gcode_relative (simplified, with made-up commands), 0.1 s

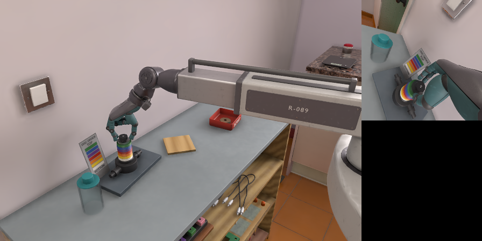R 775 -38 1005, -1 -1 -100, 95 31 -1, 37, tips 15 22 122, 24 73 123, 7 73 123, -9 32 78, -18 32 69. Base. Camera 328 713 1535, 27 -83 -48, -95 -31 -1

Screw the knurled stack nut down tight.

G91 G1 X-0.2 Y-0.3 Z-0.3 A0.1 B-0.1 C11.8 S37.0
